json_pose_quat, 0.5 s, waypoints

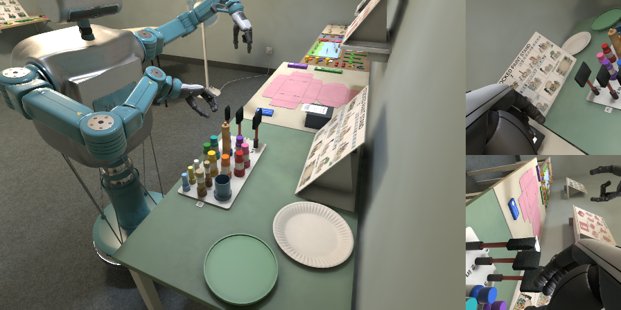R 451 136 970, 67 4 -74, 14 97 19, 26, tips 15 26 125, 21 67 126, 4 67 126. L 418 485 1104, 0 0 -100, -92 39 0, 45, tips 15 -6 125, 16 -88 126, 6 -43 74. Base. Camera 913 -585 1419, -36 71 -61, 89 45 -1
{"right": {"position": [0.451, 0.136, 0.970], "rotation": [0.357, 0.101, 0.927, 0.062], "gripper": 0.026, "thumb": [0.015, 0.026, 0.125], "index": [0.021, 0.067, 0.126], "middle": [0.004, 0.067, 0.126]}, "left": {"position": [0.418, 0.485, 1.104], "rotation": [0.000, 0.552, -0.834, 0.000], "gripper": 0.045, "thumb": [0.015, -0.006, 0.125], "index": [0.016, -0.088, 0.126], "middle": [0.006, -0.043, 0.074]}, "base": [0.000, 0.000, 0.000]}

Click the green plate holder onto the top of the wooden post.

{"right": {"position": [0.480, 0.022, 0.937], "rotation": [0.298, 0.188, 0.930, 0.107], "gripper": 0.018, "thumb": [0.015, 0.028, 0.124], "index": [0.020, 0.065, 0.125], "middle": [0.005, 0.065, 0.125]}, "left": {"rotation": [0.000, 0.553, -0.833, -0.001], "thumb": [0.015, -0.005, 0.124], "index": [0.016, -0.087, 0.126]}}
